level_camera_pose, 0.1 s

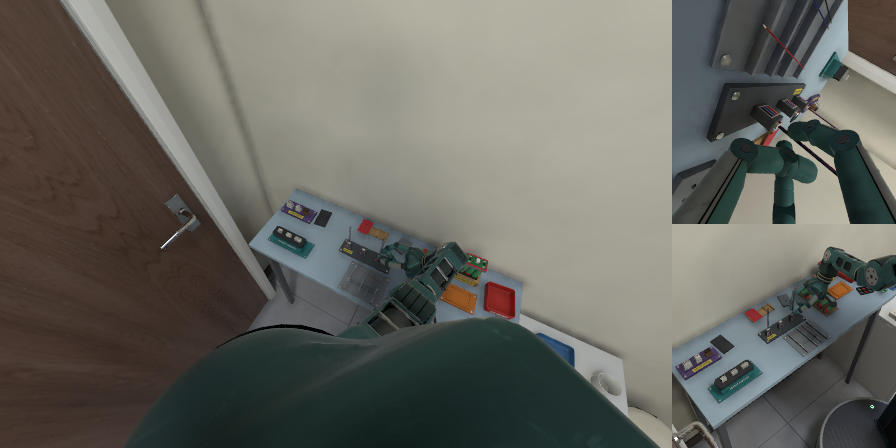R 168 766 399, -75 47 46, -40 -88 25, 16, tips 0 22 118, 12 7 152, -12 7 152. Base. Head -35 55. Camera 824, 0 82 57, 100 0 0
R542692350425547546460412525016t500500500i500500500m500500500 B500500500 E500500

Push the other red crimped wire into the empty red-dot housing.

R547688349427547550465412531016t500500503
